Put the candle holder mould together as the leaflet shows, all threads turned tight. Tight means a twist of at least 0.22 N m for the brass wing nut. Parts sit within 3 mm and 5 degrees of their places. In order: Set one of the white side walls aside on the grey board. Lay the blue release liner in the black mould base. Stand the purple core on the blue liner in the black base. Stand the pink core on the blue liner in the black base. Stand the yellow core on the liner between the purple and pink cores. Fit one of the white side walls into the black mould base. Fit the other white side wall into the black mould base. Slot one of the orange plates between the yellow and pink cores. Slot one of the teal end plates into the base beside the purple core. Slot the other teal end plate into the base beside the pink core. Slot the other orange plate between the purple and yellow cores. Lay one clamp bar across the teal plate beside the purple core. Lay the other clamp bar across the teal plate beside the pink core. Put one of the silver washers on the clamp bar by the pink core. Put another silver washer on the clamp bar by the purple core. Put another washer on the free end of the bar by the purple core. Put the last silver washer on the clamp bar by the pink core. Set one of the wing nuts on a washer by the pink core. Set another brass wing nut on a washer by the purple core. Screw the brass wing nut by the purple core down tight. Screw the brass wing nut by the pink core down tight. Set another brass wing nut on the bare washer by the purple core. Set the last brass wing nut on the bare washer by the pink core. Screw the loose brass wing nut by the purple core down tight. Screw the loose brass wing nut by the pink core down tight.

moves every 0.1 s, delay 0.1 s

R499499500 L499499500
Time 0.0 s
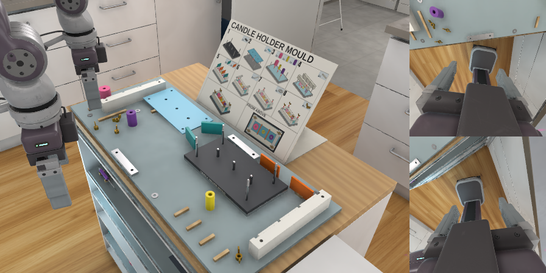C537 R444610359501600500533500406094e407497341 L437615436501600500533500406094e395503428

B504499503
B513496511
B526493523
B539491533
B549489541
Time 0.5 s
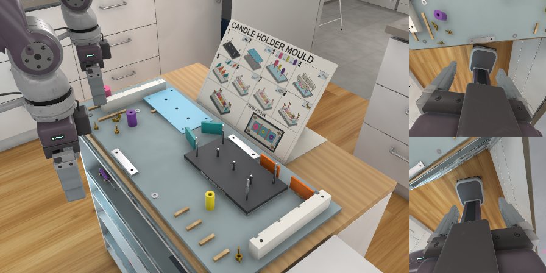C537 R453610365501600500539500408094e419497345 L441615442501600500539500408094e402503431

B555487546
B558487549
B557487548
B554488545
B548489541
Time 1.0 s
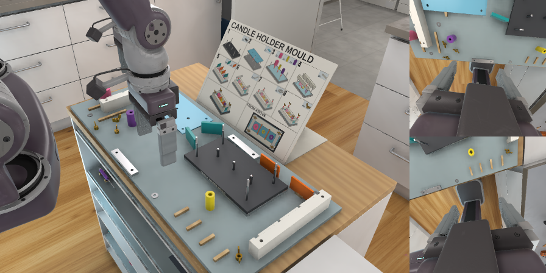C537 R486610388500600500555500417094e454497362 L460615462501600500555500417094e421503444

B537492532
B526494522
B513497511
hold
hold
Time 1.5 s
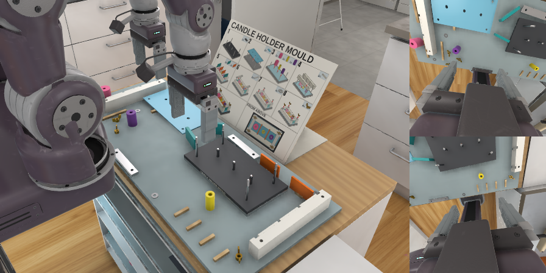C537 R496610400500600500561500421094e466496370 L466615471501600500561500421094e427502449

hold
hold
hold
hold
hold
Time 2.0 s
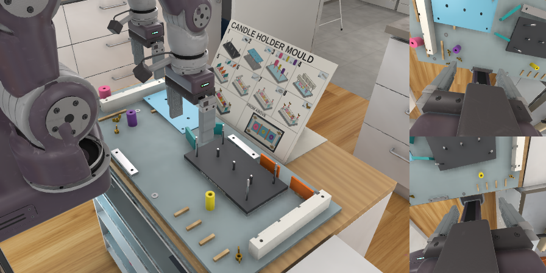C537 R496610400500600500561500421094e467497371 L466615471501600500561500421094e428503450

hold
L497502502500500500460
L496506507500500500460
L493511514500500500460
L490515520500500500485
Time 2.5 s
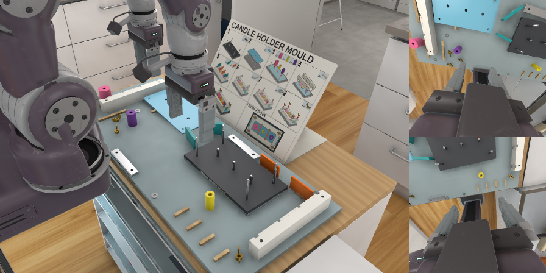C537 R496610399500600500561500421094e467497371 L464618474500600500561500421052e429504452

L487521527
L484525531
L483527533
L482528535
L482528535501500499500
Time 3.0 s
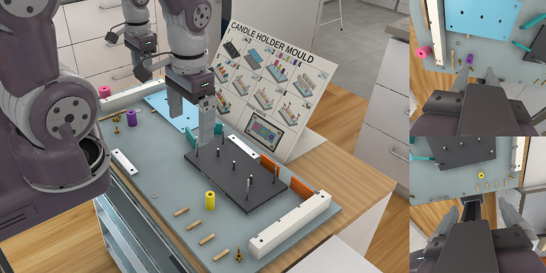C537 R496610399500600500561500421094e467497371 L456632491500600499561499421040e431514467

L482528534
L482528535
L482528535
L484527534
L484526533
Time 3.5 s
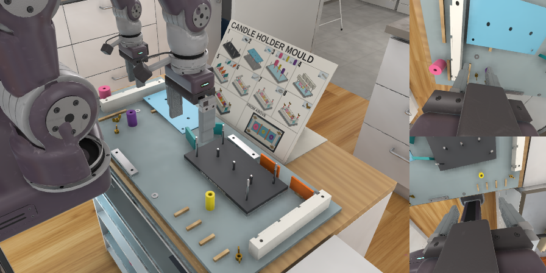C537 R496610399500600500561500421094e466497371 L446648510501600499561499421040e428529484

L486522529
L489518523501500500500
L492512515
L495507509
hold
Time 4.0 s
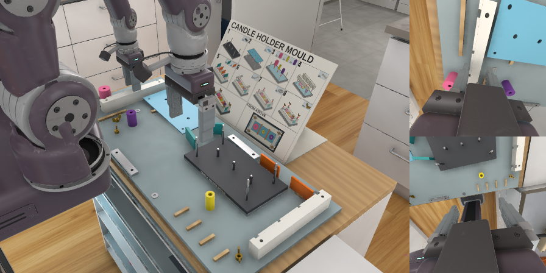C537 R496610400500600500561500421094e466497371 L441657522501600500561499421040e425539492

hold
L500499499
hold
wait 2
L499498498
hold
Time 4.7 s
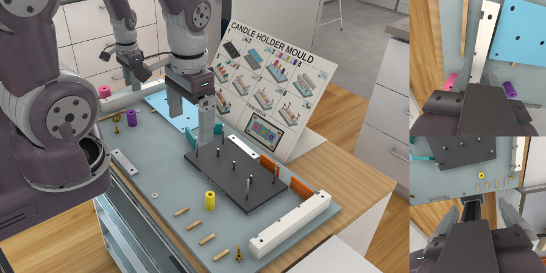C537 R496610400500600500561500421094e467497371 L441657522501600500561500421040e425539492

hold
L500498499
hold
L500499499
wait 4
L499503499
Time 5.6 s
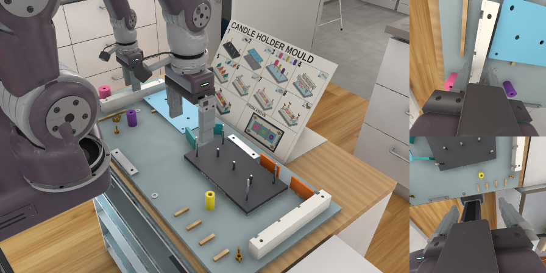C537 R496610400500600500561500421094e466497371 L441657522501600500561500421040e425539492

L499508499
L499513499501500500500
L500515499
L500512499
L499507499
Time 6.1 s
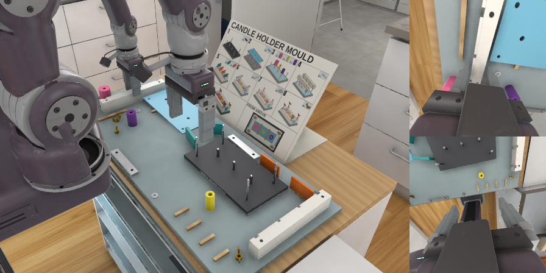C537 R496610400500600500561500421094e466497371 L441663522501600501561500421040e426544494

L499503499
hold
hold
L500499499500500500479
hold
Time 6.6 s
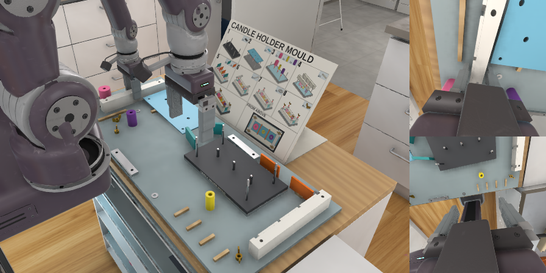C537 R496610399500600500561500421094e466497371 L441665522501600501561500421029e426545494

hold
hold
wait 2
L500494499
L500487499
L501478497500502500500
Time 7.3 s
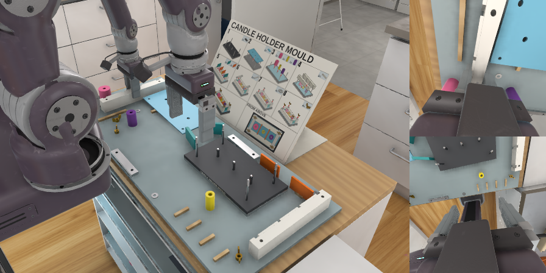C537 R496610400500600500561500421094e466497371 L441663522501600501561500421028e425543494

L501470493500504500500
L503467487500506500500
L505469483500509500500
L508475478500513500500
L509483473500516500500
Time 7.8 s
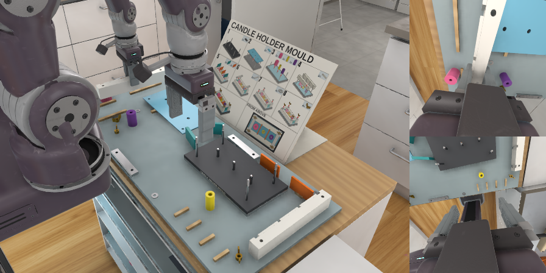C537 R496610399500600500561500421094e467497371 L443648515501600501548501412028e426529486

L510492470500518500500
L510498469499518501500
L511501469499518500500
L510501469500518500500
L510502468500519500500
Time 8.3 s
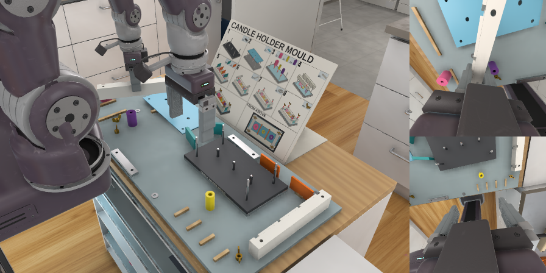C537 R496610400500600500561500421094e467497371 L449647498500600501516501401028e432525477

L510502469499519500500
L510502469499518500500
L510502470500518499500
L510502470500518499500
L509502470500518500500
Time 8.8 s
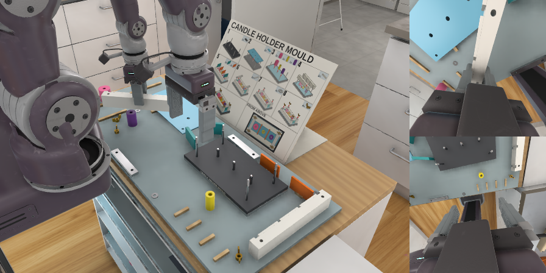C537 R496610399500600500561500421094e467497371 L455649482501600501480501402028e439525468

L510502469500518500500
L510502469499518500500
L510502470499518500500
L510503470500518500500
L510503470500518500500
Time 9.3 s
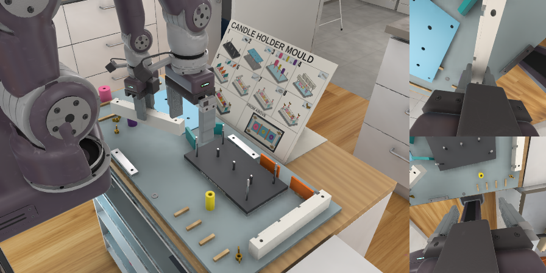C537 R496610399500600500561500421094e467497371 L461651465501600501448501415028e446526457

L510505470500518500500
L509510471500517500500
L508514474499515500500
L507517479499512499500
L505518485500509499500
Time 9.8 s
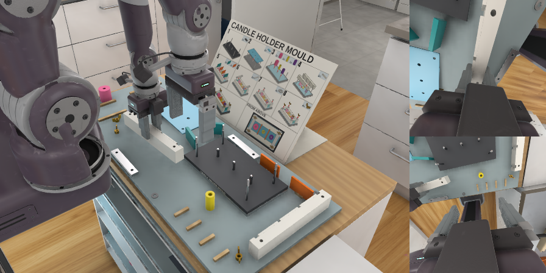C537 R496610399500600500561500421094e467497371 L466658451501600500425501434028e454532447

L502515490500506500500
L501511494500503500500
Re500499500 L500507498e499509498
L500504500e497506500
Re500500500 L499503500e498505500
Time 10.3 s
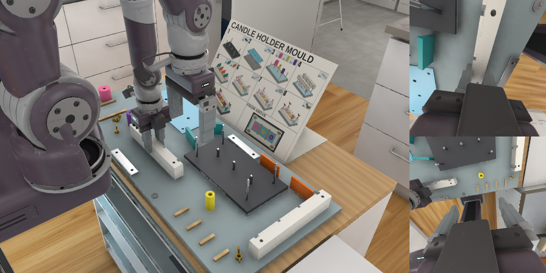C537 R496610399500600500561500421094e466497371 L468664448500600500421500439028e456538445

Re500499500 L499503500e498504500
hold
L499499500500500500513
hold
hold
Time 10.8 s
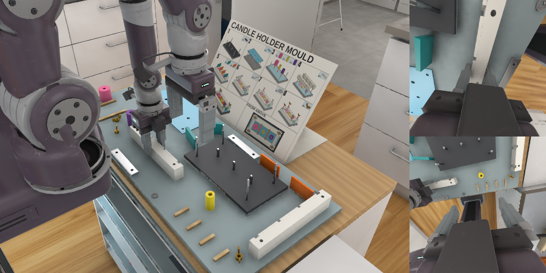C537 R496610399500600500561500421094e467497371 L468665448500600500421500439041e455539445

L499499499
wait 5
L498499500
hold
hold
hold
R499496502500499500500 L499495500
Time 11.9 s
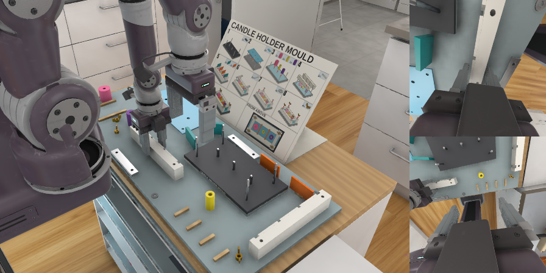C537 R496610399500600500561500421094e467497371 L467665448500600500421500439041e455539445

R499493505500497500500 L499489500
R499492510500494500500 L498480501
R500493515500491500466 L498472503
R501495521500488500500 L498469508
R500499526500485500500 L498471515500500500540
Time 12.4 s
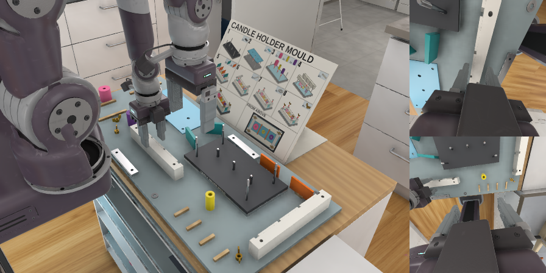C537 R496607405500600500569500428060e467497373 L467655449501600500421501439041e450529445

R501504530501483500500 L497478526500500500540
R501508532501482500500 L495487535501500501540
R501510533500481500500 L494496543501500501540
R501510532500481500500 L494503547501500501540
R501510531501482500500 L494507549501500501538
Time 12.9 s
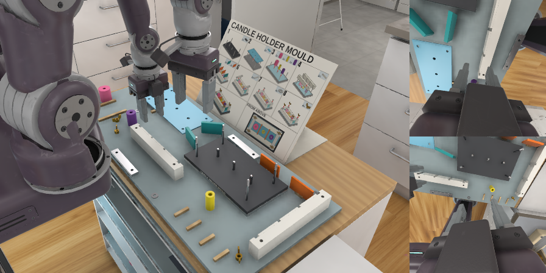C537 R497611422500600499589500455060e471502386 L465647467500600501421501439068e443525458

R501510531501481500500 L495507550
R501510531501481500500 L494507550
R502510532501482500500 L494507550502500500500
R502510532501482500500 L494507549502500501500
R502510531501481500500 L494507550502500501500
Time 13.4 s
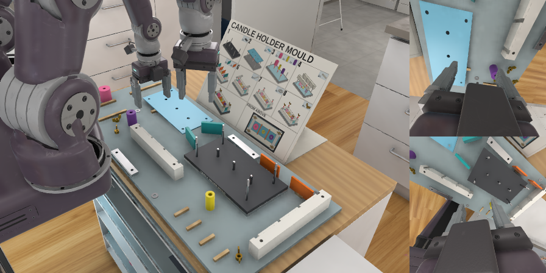C537 R498617440500600499599500489060e475511399 L462651495499600501421500439090e439532475

R501511531501481500500 L494508550
R501511531501482500500 L494508549502500501500
R502510531501482499500 L495508546
R502510531501482499500 L495510542502499500500
R502512531501481500500 L496511535
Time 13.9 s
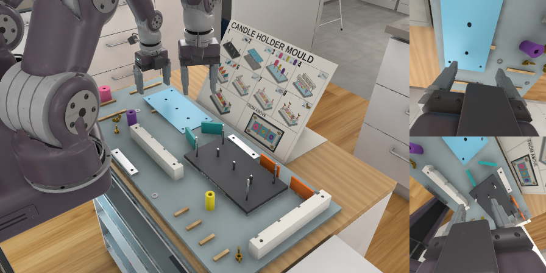C537 R499623458500600499597500525060e476522411 L459656521498600503421500439090e435544488

R502514530501481500500 L497510527502500500500
R502519529501483500500 L498508517
R502525526501485500500 L499506508
R502533520501487500500 L500502503
R502541515501490500500
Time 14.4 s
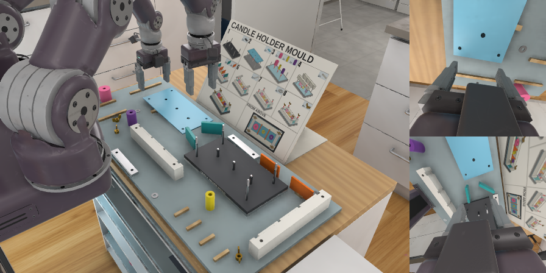C537 R500634475500600499584500555060e478540422 L458661532498600504421501439090e434551492

R501547510501494500500
R500548505501497500500
R500543501
R500536499
R500525498502500499500
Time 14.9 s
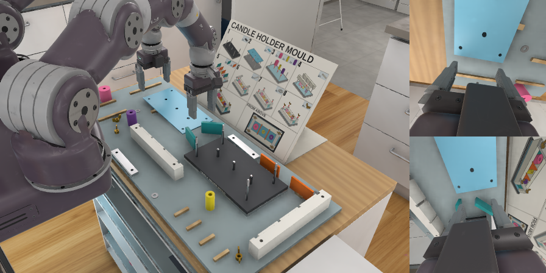C537 R500659479500600499579501562060e479561428 L458661533498600504421501439090e434551492

R500514498
R500506498
R500501498500500500500
hold
hold
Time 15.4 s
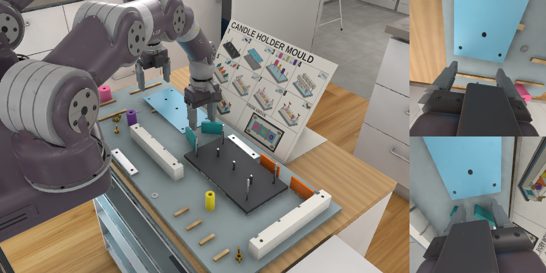C537 R500664479500600500578500562060e479564428 L458661533498600504421501439090e434551492

hold
hold
L500499498
R500498497 L501498498
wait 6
R498503499 L499503499
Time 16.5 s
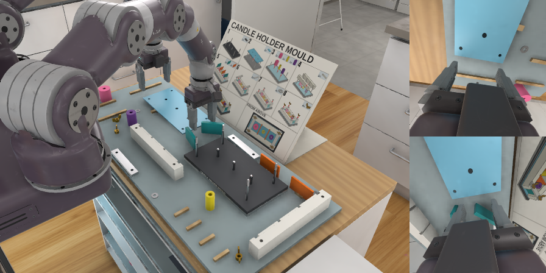C537 R500664478500600500579500562060e479564428 L458661532498600504421501439090e434551492

R497507500 L499508499501500501500
R498509500 L499511499
R499510499501500500500 L500511499
R499509498 L500508499
R500506498 L500506498
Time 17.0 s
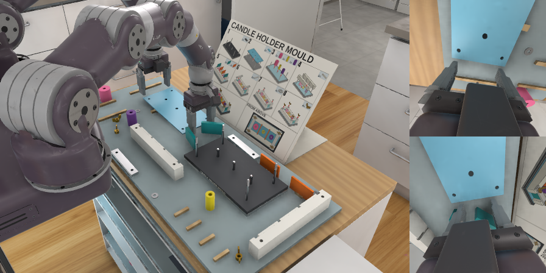C537 R499669479500600500578500562060e479568428 L458666533497600505421501439090e434556493

hold
R500500499 L500500498
R498500500 L501499497
R497500502 L502499496
R496500503 L503499495
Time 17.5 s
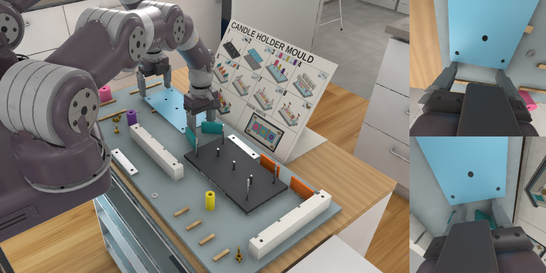C537 R499670479500600501579499562060e479569428 L458667532497600505421501439090e435556492

R496500503 L503499495
R495500504 L503500494
R495500505 L504500493
hold
hold
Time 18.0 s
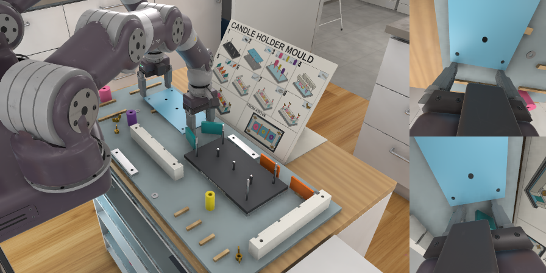C537 R499670479501600499579499561060e478570428 L458667532496600507421501439090e436556492

R495496505 L503496493
R495491505 L503490493
R496480504 L504481493
R496470503 L504474492
R498463499 L505467489
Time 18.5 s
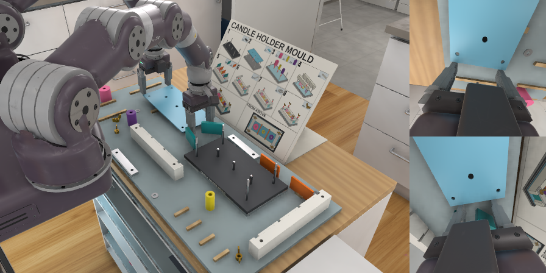C537 R499665479502600499579500561060e478563428 L459662532496600507421501439090e435550490

R501461495 L507465484
R505464488 L511468478
R509469482 L515473472
R513476475501499501500 L519480466497500498500
R515482471 L522487461
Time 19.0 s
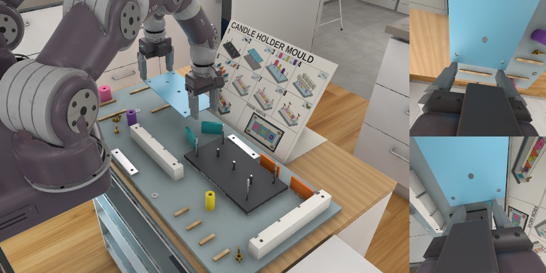C537 R504649471502600500579499561060e481544422 L463645524496600507421501439090e436535482

R516487468500500501500 L523492458
R517490466 L524494457
R517492465 L524496456
R518493465 L524496455498500497500
R518493465 L525496456
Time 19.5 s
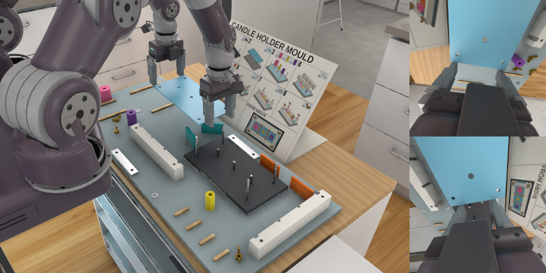C537 R515644451502600498579499561060e489534411 L474642503496600505421500439090e443530471

R518493465500500501500 L525496456497500497500
R517493465 L525496456
R517494466500500501500 L524496457
R517494466 L524496457
R517494465500500501500 L525496456498500497500
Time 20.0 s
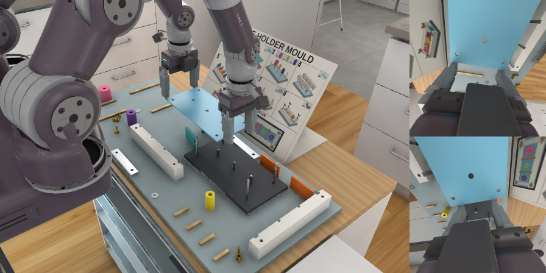C537 R527642430503600497579499561060e496528400 L486641483497600504421500439090e450529459

R517495464 L526497456
R517496465500500501500 L525498457
R515501469 L523502460497500496500
R513505472 L521506464
R509510479 L518510471
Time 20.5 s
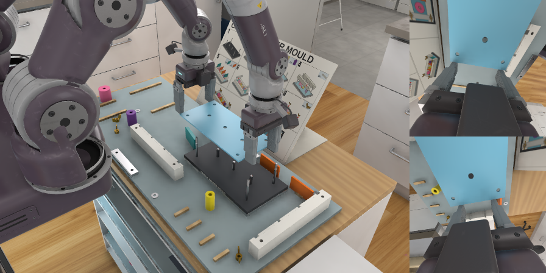C537 R538641410504600497579499561060e503527389 L497641462497600503421500439090e456531447

R505512486 L514512478
R500511492 L510511485
R497508498500500501500 L507507491
R496504501 L505503494
R495501503
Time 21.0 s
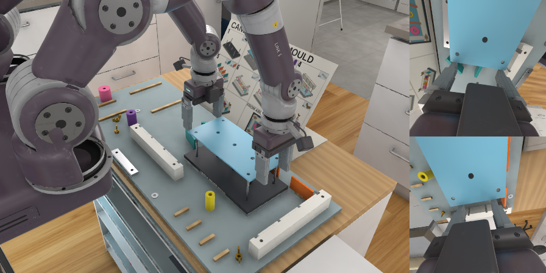C537 R542647403505600496579499561060e507531387 L501648455498600502421499439090e459536445

hold
hold
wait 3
R496500503501500501500 L504499495
R496502503 L505501495499500496500
R496504504 L504503495
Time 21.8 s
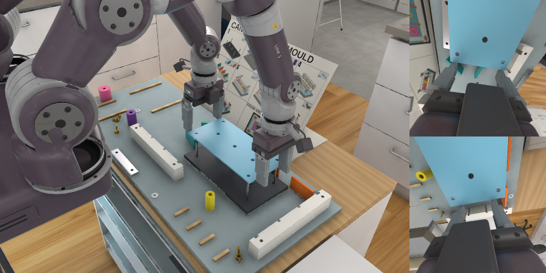C537 R542647402505600496579499561060e507531387 L501648455498600502421500439090e460537445

R495505504 L504504496
R495504504 L504503496
R495503503 L504502496
hold
hold
